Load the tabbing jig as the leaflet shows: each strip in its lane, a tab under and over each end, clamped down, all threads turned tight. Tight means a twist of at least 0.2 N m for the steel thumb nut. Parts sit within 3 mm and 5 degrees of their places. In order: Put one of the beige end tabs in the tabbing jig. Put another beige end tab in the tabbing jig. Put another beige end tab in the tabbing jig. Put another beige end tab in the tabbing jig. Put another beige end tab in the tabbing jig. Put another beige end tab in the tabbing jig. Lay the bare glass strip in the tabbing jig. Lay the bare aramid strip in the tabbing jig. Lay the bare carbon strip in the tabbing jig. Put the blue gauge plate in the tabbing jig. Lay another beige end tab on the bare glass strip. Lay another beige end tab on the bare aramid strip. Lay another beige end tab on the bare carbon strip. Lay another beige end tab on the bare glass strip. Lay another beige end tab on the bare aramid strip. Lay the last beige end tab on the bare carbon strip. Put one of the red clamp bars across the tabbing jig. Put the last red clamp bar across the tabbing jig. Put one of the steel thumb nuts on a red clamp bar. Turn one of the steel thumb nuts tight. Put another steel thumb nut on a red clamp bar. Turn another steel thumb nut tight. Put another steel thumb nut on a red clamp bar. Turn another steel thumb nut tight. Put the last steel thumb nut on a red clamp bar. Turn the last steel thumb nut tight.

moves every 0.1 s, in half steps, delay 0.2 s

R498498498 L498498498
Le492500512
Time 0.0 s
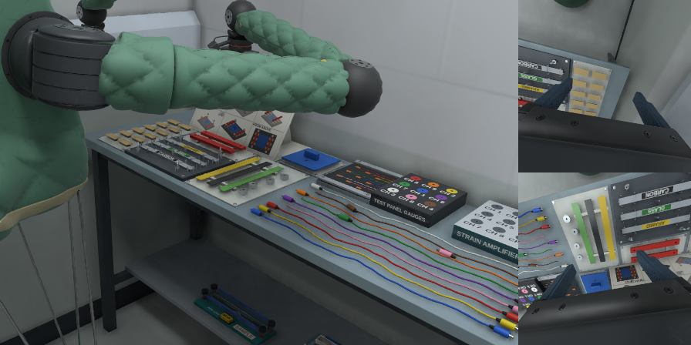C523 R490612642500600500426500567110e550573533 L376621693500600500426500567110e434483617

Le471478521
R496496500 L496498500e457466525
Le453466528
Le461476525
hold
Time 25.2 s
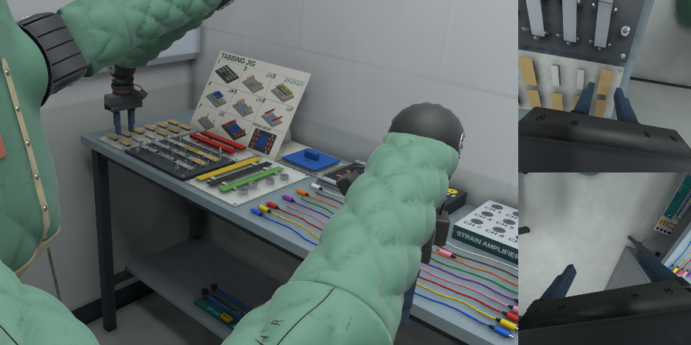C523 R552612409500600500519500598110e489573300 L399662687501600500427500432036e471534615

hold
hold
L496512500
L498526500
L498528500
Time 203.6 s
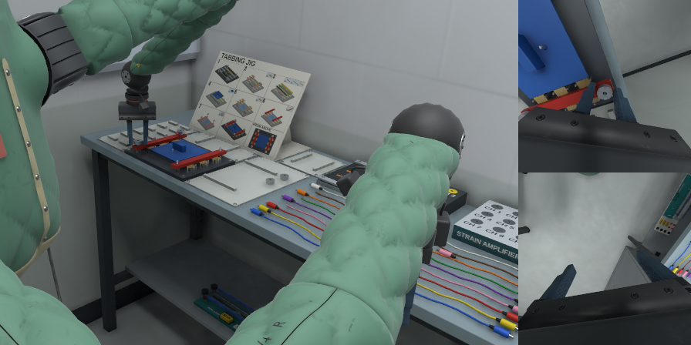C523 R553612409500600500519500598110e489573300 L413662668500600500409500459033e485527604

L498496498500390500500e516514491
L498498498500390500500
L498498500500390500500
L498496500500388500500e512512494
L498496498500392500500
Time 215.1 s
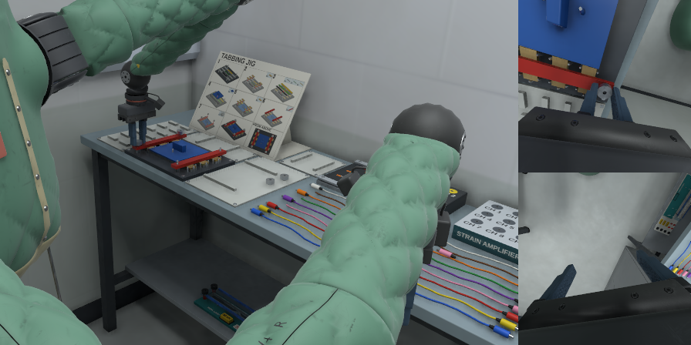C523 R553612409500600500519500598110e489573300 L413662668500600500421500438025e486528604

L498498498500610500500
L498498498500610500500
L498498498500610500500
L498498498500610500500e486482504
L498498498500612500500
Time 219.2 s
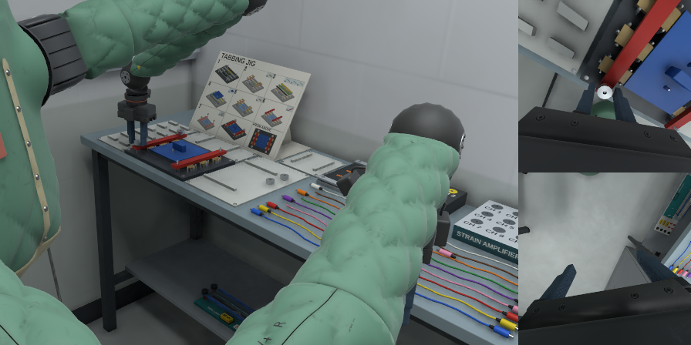C523 R553612409500600500519500598110e489573300 L413662668500600500598500478033e491536602

L498498500500398500500
L498496500500434500500
hold
L498496498
L498496498500500500480
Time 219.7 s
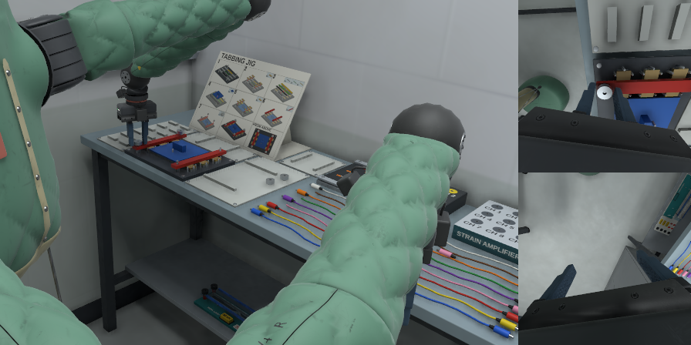C523 R553612409500600500519500598110e489573300 L413662668500600500583500555033e492537601

hold
hold
hold
hold
hold
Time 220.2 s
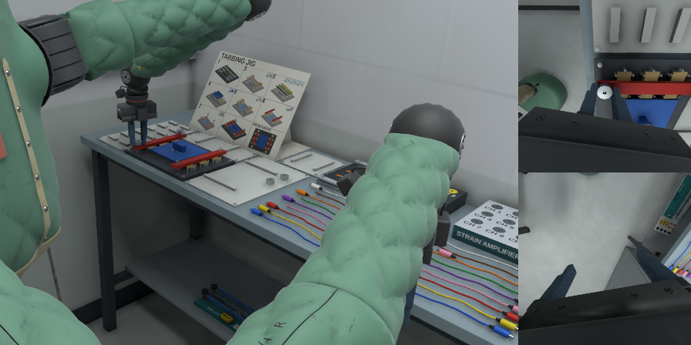C523 R553612409500600500519500598110e489573300 L413662668500600500583500556025e492537601

L498498498500544500500
L498498498500586500500e498492500
L498498498500600500500
L496498498500602500500
L498498498500602498500
L498498498500602498500
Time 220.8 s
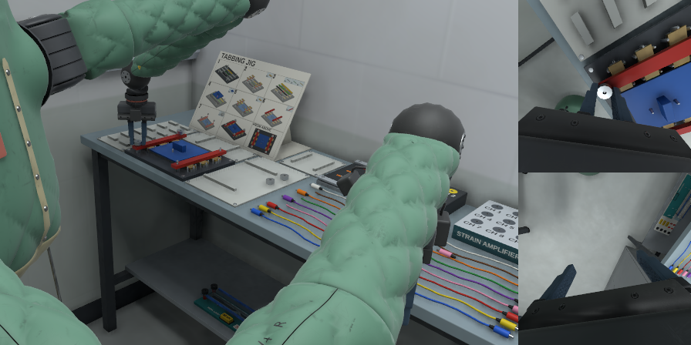C523 R552612409500600500519500598110e489573300 L413662668500600500599500488025e491535602

L498498498500602500500e496488500
L498498498500602500500
L498498498500602498500
L498498498500602498500
L498498498500602500500
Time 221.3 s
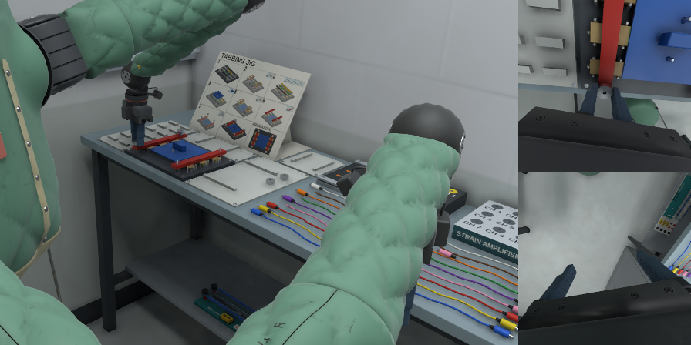C523 R552612409500600500519500598110e489573300 L413662668500600500546500411025e489533602

L498498498500604500500e494490502
L498498498500604498500
L498498498500604498500
L498498498500602500500
L498498498500604500500e496488500
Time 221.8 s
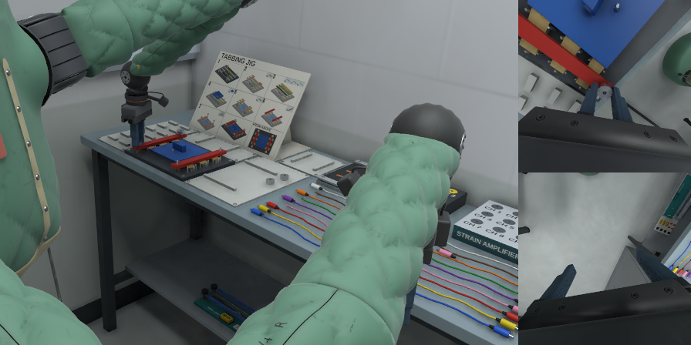C523 R553612409500600500519500598110e489573300 L413662668500600500453500412025e487530603

L498498498500602500500
L498498498500600500500
L498498498500602500500
L498498498500602500500e490486502
L498496498500602500500
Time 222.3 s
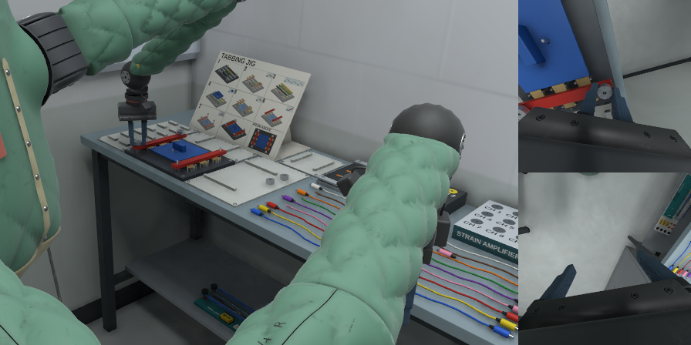C523 R553612409500600500519500598110e489573300 L413662668500600500401500489025e484527604

L498496498500602498500
L498496498500602498500
L498496498500596500500
L498496498500560500500
hold
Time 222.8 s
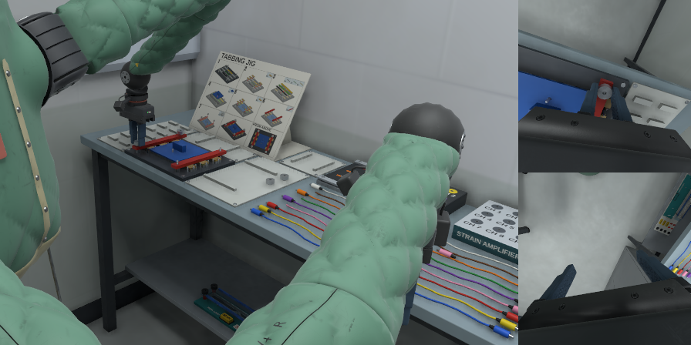C523 R552612409500600500519500598110e489573300 L413662668500600500433500574025e481522606

hold
hold
L498496498500524500500e494492502
L498496498500540500500
L498496498500530498500
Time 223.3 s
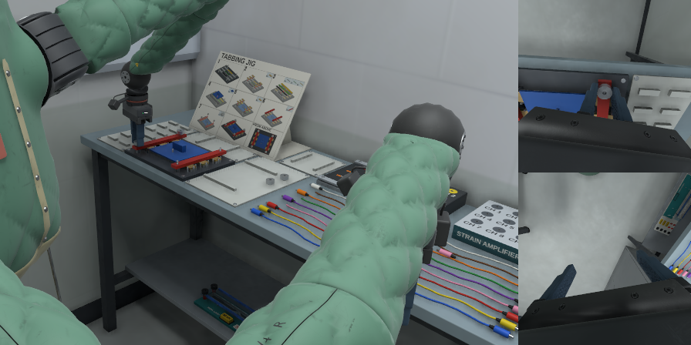C523 R553612409500600500519500598110e489573300 L413662668500600500445500584025e480521606

hold
hold
hold
hold
L498498498500522500500
L498498498502540500500
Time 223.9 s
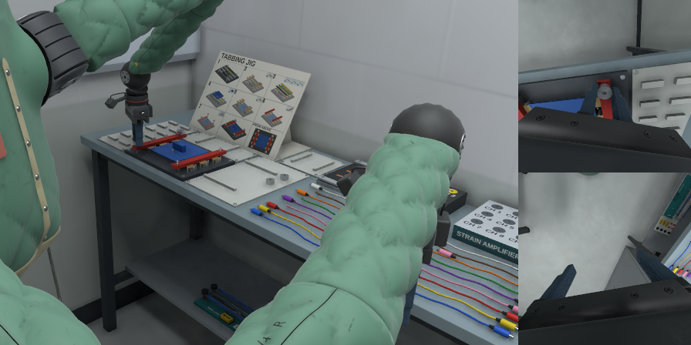C523 R553612409500600500519500598110e489573300 L413662668500600500457501590025e479520606

L498496498500528500500
hold
hold
hold
L498496498500534498500
L498496498500570498500
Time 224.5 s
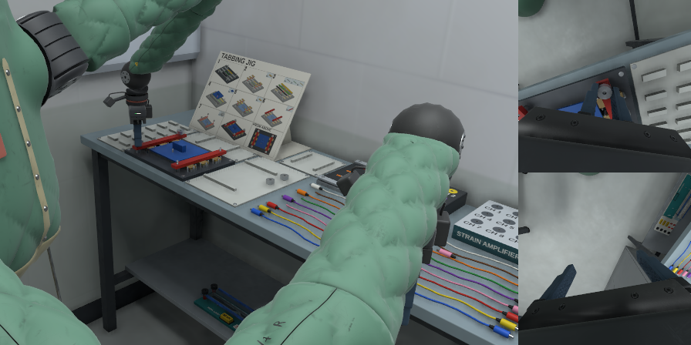C523 R553612409500600500519500598110e489573300 L413662668500600500475500597024e478519607

L498496498500586500500
L498498498502580500508
L498496498500550500500
L498496498500518500500
hold
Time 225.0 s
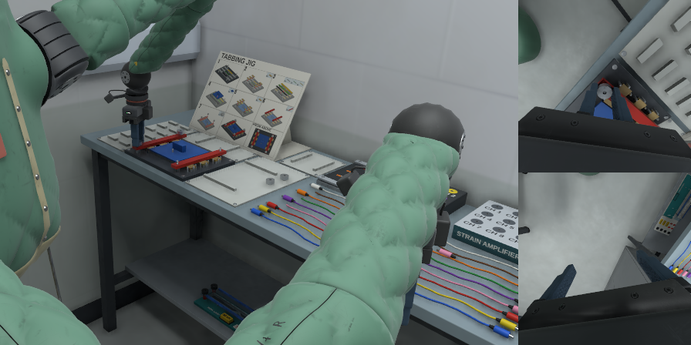C523 R553612409500600500519500598110e489573300 L413662668500600500534500594025e475516608

L498492498
L496470498
L502448496500494500503
L535450483500464500500
L569468468500434500500e560482446
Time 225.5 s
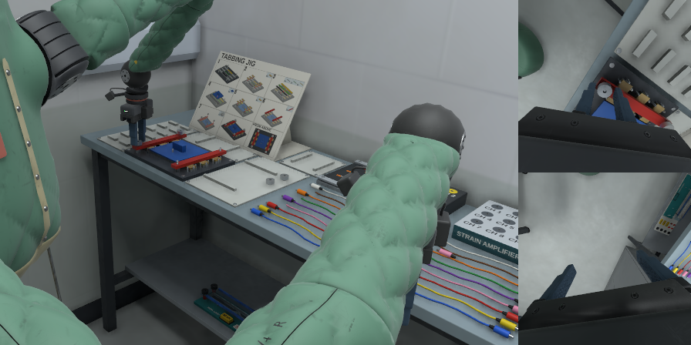C523 R553612409500600500519500598110e489573300 L413658668500600500537500593036e477514605

L589482459500420500500
L593492457500416500500
L597498457498416498500
L593498459498418498500
L595498457500416500500e570508426
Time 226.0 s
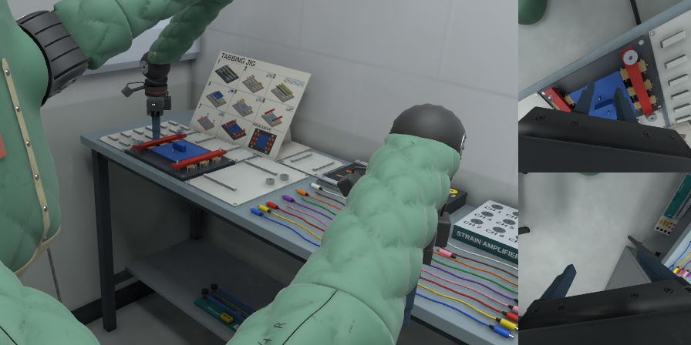C523 R553612409500600500519500598110e489573300 L434652659500600500473500596036e494511589

L591496457500418500500
L591496457500418498500
L595496457500418498500
L595496459500418500500e559518416
L593496459498418500500
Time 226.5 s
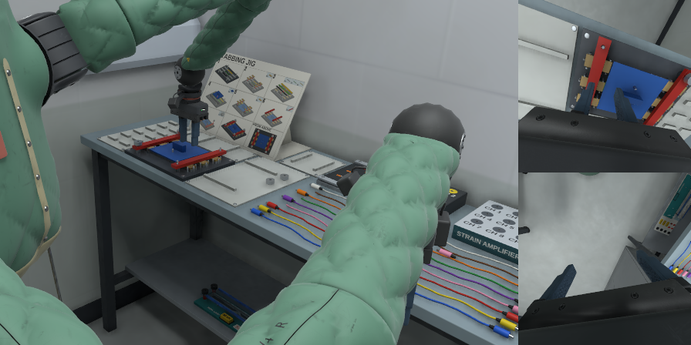C523 R553612409500600500519500598110e489573300 L460652648500600500413500549036e512512568

L593496457500416498500
L593496457500416498500
L591496457500418500500e543526417
L595496457500416500500
L595498459500418498500
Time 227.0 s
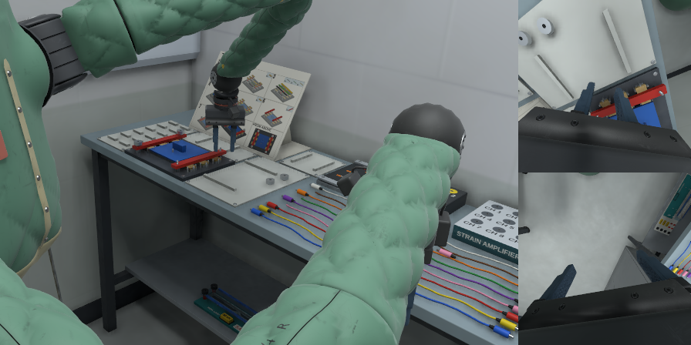C523 R553612409500600500519500598110e489573300 L487652636500600500404500473036e525517545

L595502459500416498500e535538417
L583510461500422498500e528538431
L573522466500428500500e524544445
L545530478500448500500e519546467
L518532491500468498500
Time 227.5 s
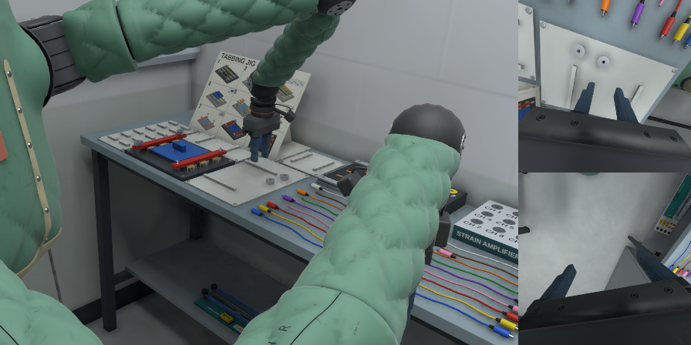C523 R553612409500600500519500598110e490573300 L512654626500600500448500415036e532524527

L500518498500484498500
L496504500
hold
hold
hold
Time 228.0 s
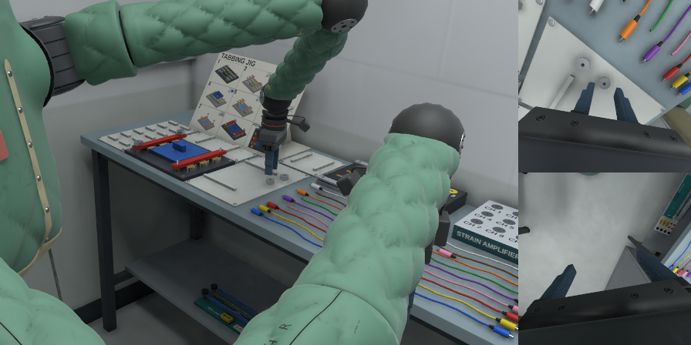C523 R552612409500600500519500598110e489573300 L516660624500600500468500405036e534528526

hold
L498514500
L498530500
L498534500
L498528500
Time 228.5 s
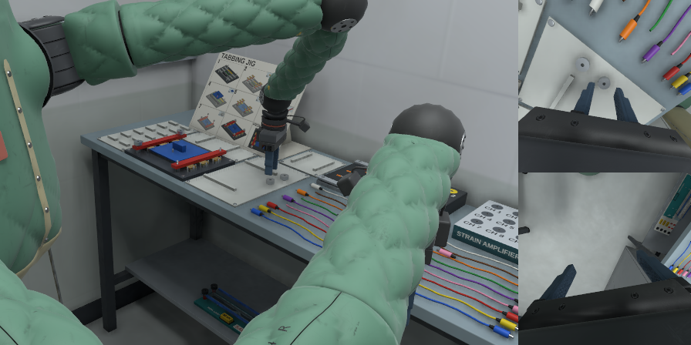C523 R553612409500600500519500598110e490573300 L516663624500600500468500405036e534531527

L496516498
L496506498
L498502498
L498500498500500500476
hold
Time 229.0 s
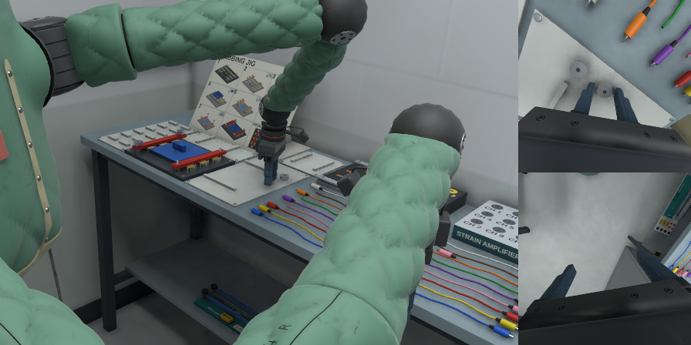C523 R553612409500600500519500598110e489573300 L516669624500600500468500405036e535535528

hold
hold
L498492498e502506496
L498470498500498500500e500490492
L494446502500490500500e499478484
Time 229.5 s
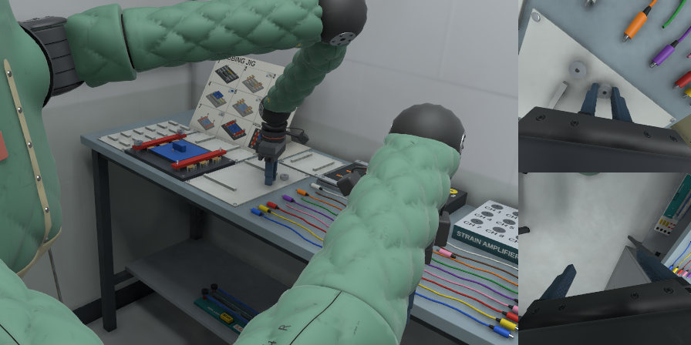C523 R553612409500600500519500598110e490573300 L516669624500600500468500405023e534535528

L480430515500460500500e498478488
L467428531500430500500e496488504
L452446550500418500500e495502524
L440466562500414500500e495518540
L434482568500412500500e494530552
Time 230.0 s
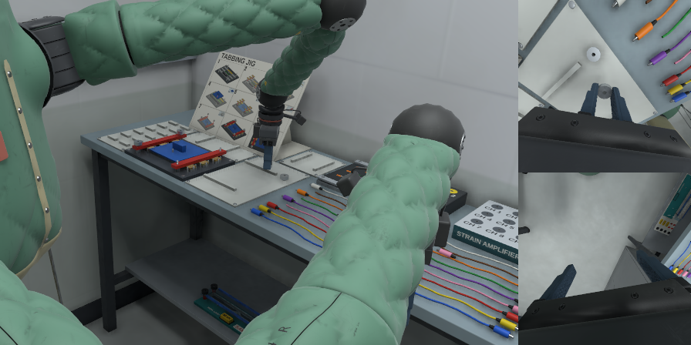C523 R552612409500600500519500598110e490573300 L512654629500600500504500400023e532527530

L436488568500414500500e492532554
L436494566502416500500e490534554
L432494568502414500500e486536560
L434494566500414500500e484536561
L432496566500414500500e482536561
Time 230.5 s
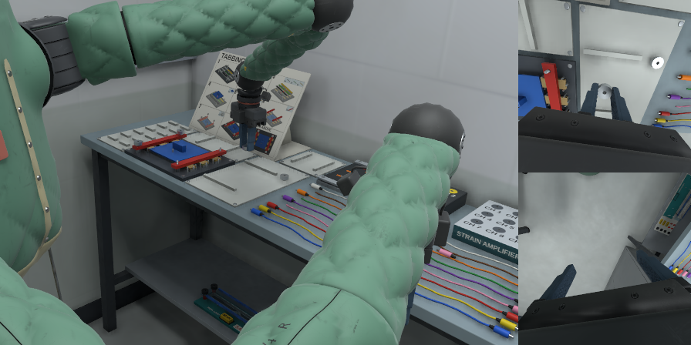C523 R553612409500600500519500598110e489573300 L494652648500600500576500435023e528533547

L438502564502420500500e480540561
L444508556500426500500e482536551
L463516535500446500500
L481520517502466500500
L494512502502484500500
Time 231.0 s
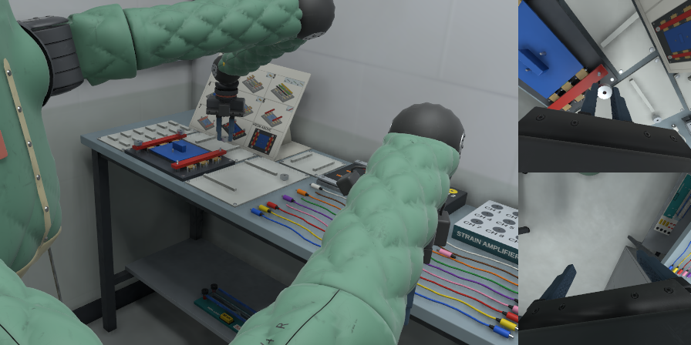C523 R552612409500600500519500598110e489573300 L479653664500600499600500504023e522541564

hold
hold
hold
L498506500
L500514500
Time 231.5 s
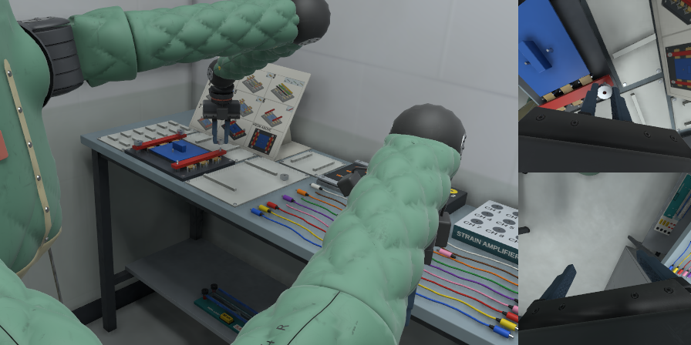C523 R553612409500600500519500598110e489573300 L477656665500600500599500514023e522543564

L500514500
L498508498
L496506498
L498506498
L498504498
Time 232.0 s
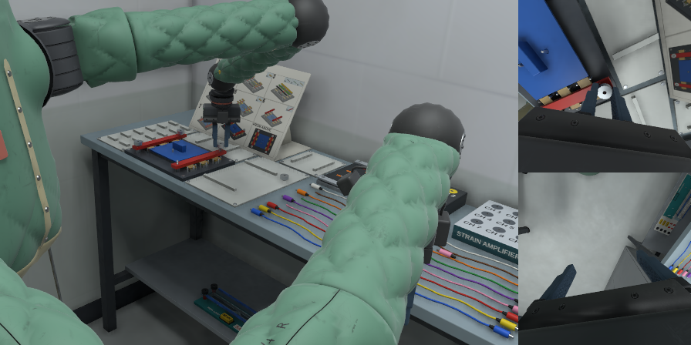C523 R553612409500600500519500598110e489573300 L478660666500600500599500514023e522545565

L498500498500508500500
L498500498500546500500e500500500
L498500498500586500500
L498500498500608500500e498494502
L498500498500610500500
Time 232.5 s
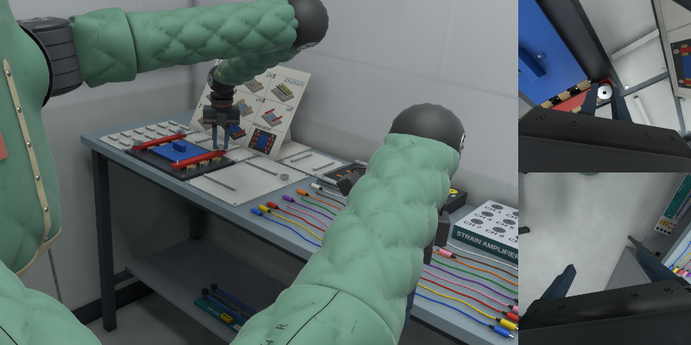C523 R553612409500600500519500598110e489573300 L478661666500600500600500490023e522544566

L498500498500614500500
L498500498500612500500e498494502
L498500498500610500500
L496500498500610500500e496492504
L496500498500614500500
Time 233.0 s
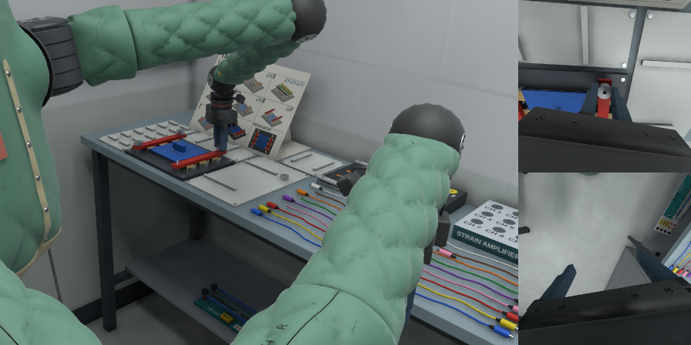C523 R553612409500600500519500598110e489573300 L478661666500600500543500410023e520540568

L496500498500612500500e494488506
L496500498500612500500
L496500498500610500500e494488506
L498500498500612500500
L498500500500610500500e490486510
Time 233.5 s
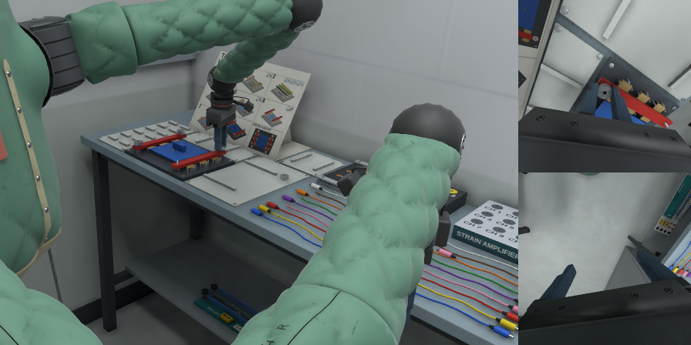C523 R553612409500600500519500598110e489573300 L478661666500600500443500418023e517535570

L498500500500612500500
L498500500500610500500e486482514
L498500500500614500500
L498500500500612498500
L498500500500614498500e481476517
